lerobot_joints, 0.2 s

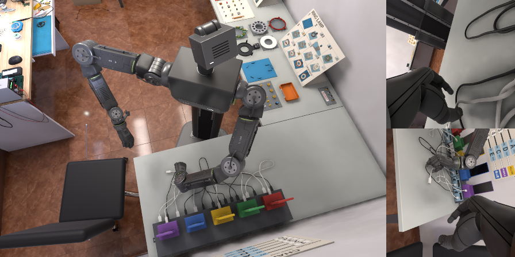R joints 1 101 -54 128 142 7 -112, 337 -341 966, 39 -18 -90, 42 91 0, 15, tips 13 20 105, 13 59 105, 6 37 62, -8 34 55, -18 33 50. L joints 55 6 -106 59 116 -63 -144, 354 -52 800, 3 -38 -93, 100 8 0, 17, tips 12 -18 104, 12 -59 105, 5 -37 62, -8 -34 55, -18 -32 50. Torso joints 858. Base. Camera 585 119 2103, -36 -12 -93, -30 95 -1
{"right_j1.pos": 1.2, "right_j2.pos": 101.4, "right_j3.pos": -54.2, "right_j4.pos": 128.3, "right_j5.pos": 142.2, "right_j6.pos": 7.0, "right_j7.pos": -112.3, "right_grip.pos": 19, "right_thumb_x.pos": 12.9, "right_thumb_y.pos": 19.7, "right_thumb_z.pos": 104.7, "right_index_x.pos": 12.8, "right_index_y.pos": 58.9, "right_index_z.pos": 105.0, "right_middle_x.pos": 5.6, "right_middle_y.pos": 36.6, "right_middle_z.pos": 62.0, "right_ring_x.pos": -8.0, "right_ring_y.pos": 33.6, "right_ring_z.pos": 55.1, "right_little_x.pos": -18.0, "right_little_y.pos": 33.2, "right_little_z.pos": 49.6, "left_j1.pos": 55.4, "left_j2.pos": 6.3, "left_j3.pos": -106.4, "left_j4.pos": 58.9, "left_j5.pos": 115.8, "left_j6.pos": -62.6, "left_j7.pos": -144.2, "left_grip.pos": 21, "left_thumb_x.pos": 12.2, "left_thumb_y.pos": -18.3, "left_thumb_z.pos": 104.2, "left_index_x.pos": 12.5, "left_index_y.pos": -59.5, "left_index_z.pos": 105.0, "left_middle_x.pos": 5.5, "left_middle_y.pos": -36.6, "left_middle_z.pos": 62.2, "left_ring_x.pos": -8.2, "left_ring_y.pos": -34.3, "left_ring_z.pos": 55.1, "left_little_x.pos": -17.8, "left_little_y.pos": -32.5, "left_little_z.pos": 49.9, "t1.pos": 857.6, "forward.pos": 0.0, "left.pos": 0.0, "turn_left.pos": 0.0}

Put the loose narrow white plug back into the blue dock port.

{"right_j1.pos": 1.3, "right_j2.pos": 101.4, "right_j3.pos": -54.2, "right_j4.pos": 128.3, "right_j5.pos": 142.2, "right_j6.pos": 7.0, "right_j7.pos": -112.3, "right_grip.pos": 19, "right_thumb_x.pos": 13.0, "right_thumb_y.pos": 19.7, "right_thumb_z.pos": 104.7, "right_index_x.pos": 12.8, "right_index_y.pos": 58.6, "right_index_z.pos": 105.0, "right_middle_x.pos": 5.5, "right_middle_y.pos": 36.5, "right_middle_z.pos": 61.4, "right_ring_x.pos": -8.0, "right_ring_y.pos": 33.6, "right_ring_z.pos": 54.7, "right_little_x.pos": -17.6, "right_little_y.pos": 33.3, "right_little_z.pos": 48.9, "left_j1.pos": 55.7, "left_j2.pos": 6.6, "left_j3.pos": -106.4, "left_j4.pos": 59.8, "left_j5.pos": 115.7, "left_j6.pos": -62.6, "left_j7.pos": -143.7, "left_grip.pos": 20, "left_thumb_x.pos": 12.0, "left_thumb_y.pos": -19.2, "left_thumb_z.pos": 104.3, "left_index_x.pos": 12.5, "left_index_y.pos": -59.1, "left_index_z.pos": 105.0, "left_middle_x.pos": 5.4, "left_middle_y.pos": -36.7, "left_middle_z.pos": 61.8, "left_ring_x.pos": -8.3, "left_ring_y.pos": -34.4, "left_ring_z.pos": 55.3, "left_little_x.pos": -17.2, "left_little_y.pos": -32.5, "left_little_z.pos": 49.3, "t1.pos": 857.6, "forward.pos": 0.0, "left.pos": 0.0, "turn_left.pos": 0.0}
